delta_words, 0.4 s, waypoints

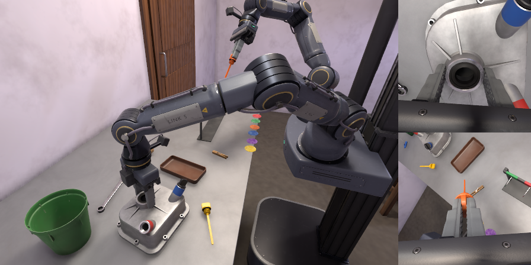R 136 154 857, -39 77 -51, -37 38 85, 5. L -153 449 416, 0 100 0, 71 0 -71, 49. Camera 532, 0 50 86, 100 1 0

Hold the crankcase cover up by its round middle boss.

R right 1 tipaway 0 close 5 L right 12 up 56 away 15 ccw 9 close 10
